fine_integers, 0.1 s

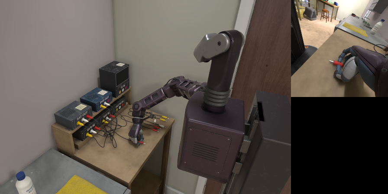R 379 -263 797, -34 6 -94, 19 98 0, 1, tips 14 28 89, 18 47 90, 5 36 59, -8 34 53, -18 33 48. Base. Camera 56 538 1619, 30 -80 -51, -93 -37 3
37872,-26324,79721,-2692,-27751,-433,58,1446,2835,8917,1817,4675,9014,550,3630,5944,-835,3366,5283,-1803,3299,4803,0,0,0

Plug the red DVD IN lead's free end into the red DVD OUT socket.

37886,-26285,79803,-2691,-27753,-435,0,1572,3409,8727,1649,4220,8845,549,3628,5782,-835,3366,5088,-1705,3400,4622,3,2,0
